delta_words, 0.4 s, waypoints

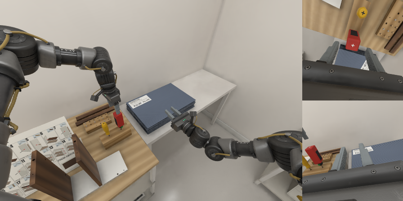R 105 519 493, -56 0 83, 83 0 56, 32. L -202 497 490, 0 100 0, -67 0 74, 66. Base. Head 12 42. Camera 773, 0 67 74, 100 0 0

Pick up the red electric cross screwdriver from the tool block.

R right 0 L right 5 down 21 away 10 tipnear 1 E499500
